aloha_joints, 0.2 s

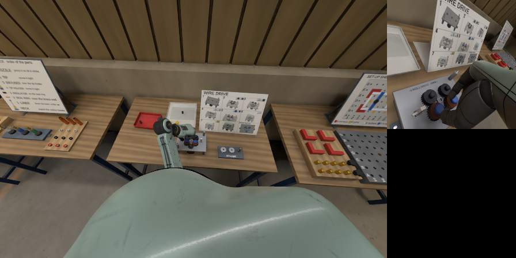R joints 8 7 116 -39 -110 61, 495 -177 158, 0 0 -100, 5 -100 0, 15, tips 20 32 148, 20 80 150, 8 52 90, -13 48 80. Torso joints 719. Base. Head -26 56. Camera 94 -32 887, 50 -25 -83, -44 -90 0
[0.142, 0.118, 2.027, -0.675, -1.916, 1.072, 0.13, 0.020, 0.032, 0.148, 0.020, 0.080, 0.150, 0.008, 0.052, 0.090, -0.013, 0.048, 0.080, 0.719, 0.000, 0.000, 0.000, -0.458, 0.979]

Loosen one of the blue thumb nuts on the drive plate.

[0.132, 0.136, 1.965, -0.698, -1.948, 1.188, 0.13, 0.020, 0.032, 0.148, 0.020, 0.080, 0.150, 0.008, 0.053, 0.089, -0.013, 0.049, 0.079, 0.719, 0.000, 0.000, 0.000, -0.455, 0.979]
